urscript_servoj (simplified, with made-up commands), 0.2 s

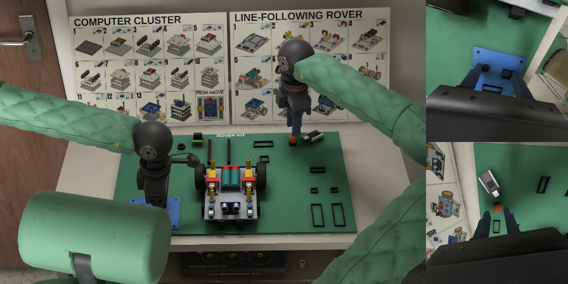R joints 106 40 -101 90 -79 89 -67, 861 -205 67, 0 0 -100, -90 -44 0, 30. L joints 114 38 -107 129 -77 77 8, 557 65 23, 0 0 -100, -98 -20 0, 64. Torso joints 468. Camera -556 -355 1190, 75 19 -64, 21 -98 -4
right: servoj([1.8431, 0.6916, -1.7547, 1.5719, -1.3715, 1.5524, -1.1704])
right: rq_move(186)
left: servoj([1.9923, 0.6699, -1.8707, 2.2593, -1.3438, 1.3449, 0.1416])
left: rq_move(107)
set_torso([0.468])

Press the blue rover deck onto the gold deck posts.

left: servoj([2.0020, 0.6723, -1.8603, 2.2563, -1.3256, 1.3553, 0.1355])
left: rq_move(130)
